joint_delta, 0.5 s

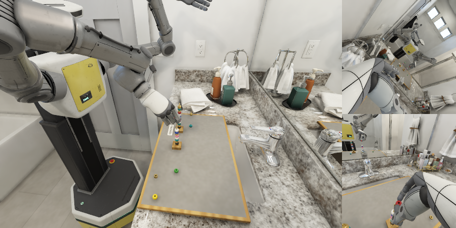R joints 122 59 -111 121 -116 65 -36, 593 -128 158, 32 34 -88, 77 -64 3, 3, tips 17 37 122, 19 64 123, 7 48 73, -10 45 65. L joints 74 57 -2 119 68 -99 136, 608 229 552, 50 -85 -19, -77 -53 35, 104, tips 9 10 133, 25 -112 135, 7 -113 135, -11 -113 131. Torso joints 677. Base. Camera 716 -609 512, -23 80 -55, 97 26 -2

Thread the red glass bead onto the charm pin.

R494482497482496494505497t500504499i500497499m500500499r500500499 B500500500
